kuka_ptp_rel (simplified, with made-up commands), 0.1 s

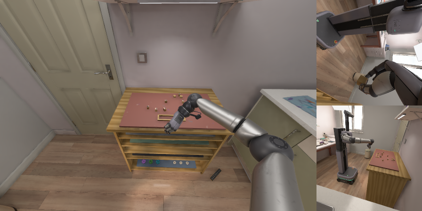R joints 91 42 87 79 -40 -82 -135, 498 -50 972, 24 52 -82, -91 42 0, 9, tips 13 23 105, 13 53 106, 5 36 61, -8 34 54. Torso joints 758. Base. Head 0 40. Camera 134 -1 1441, 77 0 -64, 0 -100 0

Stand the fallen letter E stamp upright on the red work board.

GRIP(5.7)
SET_base({forward 29.5, left -3.6, turn_left -0.03})
